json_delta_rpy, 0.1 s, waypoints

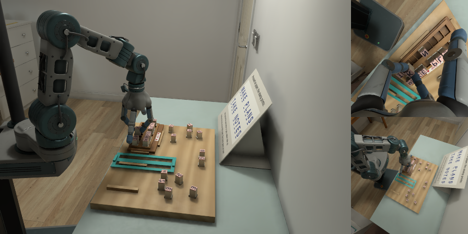R 423 44 95, 0 0 -100, 97 -24 0, 16, tips 0 -17 157, 121 0 141, 0 18 158, -121 0 141. Base. Camera 427 -978 635, 13 89 -43, 99 -12 3

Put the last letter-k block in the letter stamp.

{"arm": {"position": {"x": -0.4, "y": -0.3, "z": -8.5}, "rotation": {"roll": -0.1, "pitch": -0.1, "yaw": -0.8}, "grip": 0.01, "thumb": {"thumb_x": 0.0, "thumb_y": 1.6, "thumb_z": -0.7}, "index": {"index_x": 0.0, "index_y": 0.0, "index_z": 0.2}, "middle": {"middle_x": 0.0, "middle_y": -2.7, "middle_z": -0.3}, "ring": {"ring_x": 0.1, "ring_y": 0.0, "ring_z": 0.2}}, "base": {"forward": 0.3, "left": 0.0, "turn_left": 0.0}}
